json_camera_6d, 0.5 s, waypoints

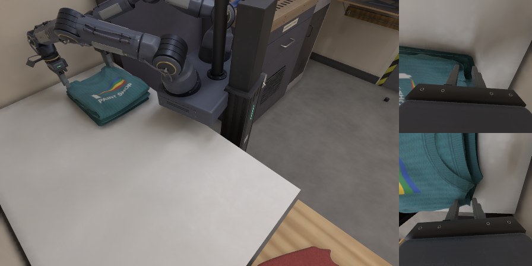R -482 -368 1236, 12 74 66, -72 -40 57, 30. L -644 -237 1120, 12 74 66, -72 -40 57, 30. Base. Camera 756, 0 -66 -75
{"right": {"position": [-0.482, -0.368, 1.236], "rotation": [-0.687, 0.545, -0.481, -0.717, -0.397, 0.574], "gripper": 0.030}, "left": {"position": [-0.644, -0.237, 1.120], "rotation": [-0.689, 0.543, -0.480, -0.715, -0.401, 0.572], "gripper": 0.030}, "base": [0.000, 0.000, 0.000]}

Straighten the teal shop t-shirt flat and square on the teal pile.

{"right": {"position": [-0.493, -0.386, 1.231], "rotation": [-0.687, 0.543, -0.483, -0.727, -0.507, 0.463], "gripper": 0.030}, "left": {"position": [-0.656, -0.255, 1.115], "rotation": [-0.689, 0.543, -0.480, -0.725, -0.511, 0.461], "gripper": 0.030}, "base": [0.000, 0.000, 0.000]}
